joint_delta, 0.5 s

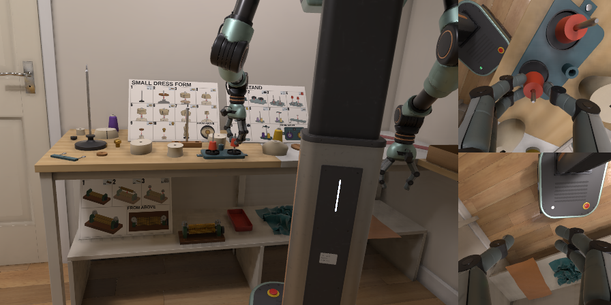R joints -43 2 98 2 -54 -90, 111 -246 767, 0 0 -100, 0 100 0, 59, tips 0 -39 145, 12 38 146, -12 38 146. L joints -19 16 96 16 -77 -128, 301 326 831, 0 0 -100, 64 77 0, 22, tips 0 19 145, 12 -19 146, -12 -19 146. Torso joints 914. Base. Camera -1035 200 1151, 96 10 -27, 12 -99 6

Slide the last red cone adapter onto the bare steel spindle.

R500500500500500500501t500500500i500500500m500500500 L508492469494522491491t500497499i500503499m500503499 B500500500
